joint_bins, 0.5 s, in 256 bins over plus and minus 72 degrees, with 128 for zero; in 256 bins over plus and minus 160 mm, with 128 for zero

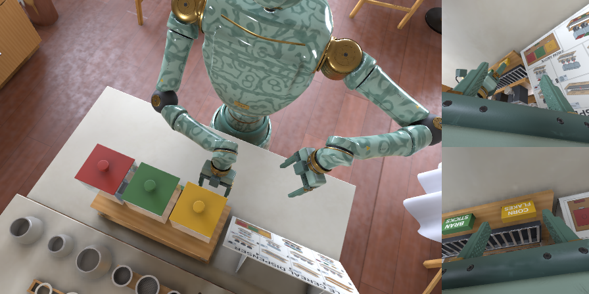R joints 51 5 -70 90 63 -115 108, 469 24 87, 34 0 -94, 0 100 0, 87. L joints 70 75 -65 133 108 -82 23, 395 240 259, 22 -35 -91, 84 54 0, 87. Torso joints 330. Base. Camera 792 105 1153, -42 -10 -90, -38 92 7

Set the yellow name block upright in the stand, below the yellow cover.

145 141 110 157 155 115 161 255 128 128 128 128 128 128 128 201 128 128 128 128
